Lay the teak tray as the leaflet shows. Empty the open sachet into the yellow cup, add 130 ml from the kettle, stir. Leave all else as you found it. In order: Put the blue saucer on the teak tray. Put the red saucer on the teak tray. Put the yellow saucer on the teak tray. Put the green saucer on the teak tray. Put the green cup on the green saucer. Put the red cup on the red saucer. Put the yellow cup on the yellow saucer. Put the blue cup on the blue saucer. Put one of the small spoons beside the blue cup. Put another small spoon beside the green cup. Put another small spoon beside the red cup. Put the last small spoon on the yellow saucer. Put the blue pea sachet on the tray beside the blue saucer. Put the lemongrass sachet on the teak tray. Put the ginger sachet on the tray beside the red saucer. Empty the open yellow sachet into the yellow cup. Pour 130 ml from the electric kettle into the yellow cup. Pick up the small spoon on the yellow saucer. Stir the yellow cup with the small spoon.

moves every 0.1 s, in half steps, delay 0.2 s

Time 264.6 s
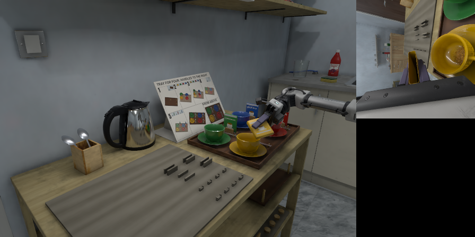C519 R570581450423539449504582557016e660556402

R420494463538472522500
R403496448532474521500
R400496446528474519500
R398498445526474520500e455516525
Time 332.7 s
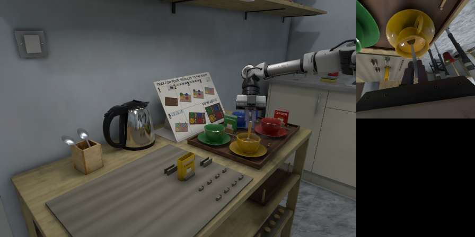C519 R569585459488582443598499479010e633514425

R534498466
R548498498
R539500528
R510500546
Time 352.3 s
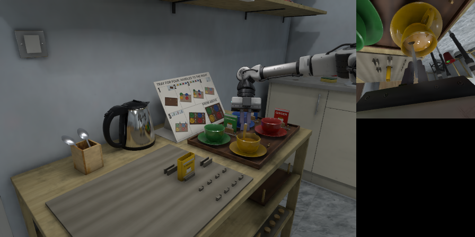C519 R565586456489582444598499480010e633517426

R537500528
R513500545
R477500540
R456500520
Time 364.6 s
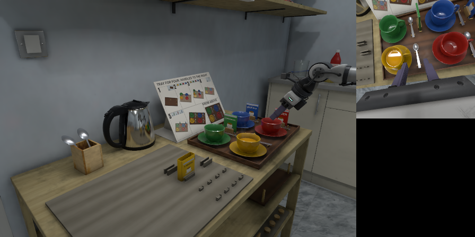C519 R597576471457582538566500575040e682528381

done
